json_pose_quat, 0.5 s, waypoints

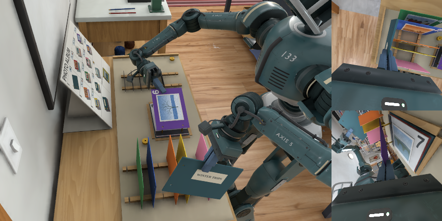R 444 -193 101, -35 91 -24, -2 -26 -97, 1. L 447 283 235, 39 9 -92, -9 -99 -14, 3. Base. Camera 698 691 884, -21 -69 -70, -97 25 5
{"right": {"position": [0.444, -0.193, 0.101], "rotation": [0.600, -0.780, -0.101, 0.145], "gripper": 0.001}, "left": {"position": [0.447, 0.283, 0.235], "rotation": [0.058, -0.978, 0.057, -0.194], "gripper": 0.003}, "base": [0.000, 0.000, 0.000]}

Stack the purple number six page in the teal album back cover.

{"right": {"position": [0.444, -0.193, 0.092], "rotation": [0.600, -0.780, -0.100, 0.145], "gripper": 0.000}, "left": {"gripper": 0.000}}
